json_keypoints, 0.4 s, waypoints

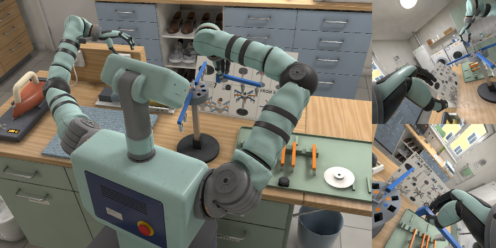R 480 -6 1237, 3 -7 -100, 100 0 3, 7, tips 13 30 104, 20 50 105, 6 49 106. L 516 427 1215, 4 -54 -84, -64 64 -43, 48, tips 13 -9 104, 18 -70 105, 3 -70 105. Base. Camera -454 -434 1879, 65 41 -64, 48 -87 -7
{"right": {"points": [476.4, 3.1, 1356.5, 466.4, -5.9, 1236.5, 493.4, -5.8, 1237.3], "thumb": [13.2, 29.6, 103.9], "index": [20.2, 49.5, 104.6], "middle": [5.6, 48.7, 105.6]}, "left": {"points": [511.7, 491.9, 1315.9, 494.3, 448.8, 1200.2, 537.6, 405.8, 1229.5], "thumb": [12.7, -9.4, 104.3], "index": [17.8, -69.7, 105.2], "middle": [3.4, -69.8, 105.3]}, "base": [0.0, 0.0, 0.000]}

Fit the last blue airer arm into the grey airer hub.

{"right": {"points": [454.3, 51.5, 1340.2, 450.3, 40.8, 1220.4, 469.7, 45.6, 1220.9], "thumb": [12.9, 46.1, 97.4], "index": [18.9, 42.9, 102.1], "middle": [4.9, 39.0, 100.6]}, "left": {"points": [511.5, 492.5, 1315.8, 494.1, 449.3, 1200.1, 537.5, 406.2, 1229.5], "thumb": [12.9, -9.1, 104.4], "index": [17.7, -69.8, 105.1], "middle": [3.4, -70.0, 105.8]}}
